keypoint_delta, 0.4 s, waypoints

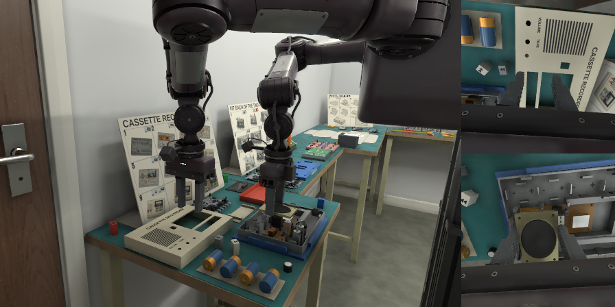R 122 314 729, 1 100 0, 49 -1 87, 55. L -88 296 682, 0 100 0, -87 0 49, 39. Base. Camera 1183, 1 24 97, 100 -3 0

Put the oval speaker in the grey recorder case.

R495519488504500507494501490 L500500501 B500500500
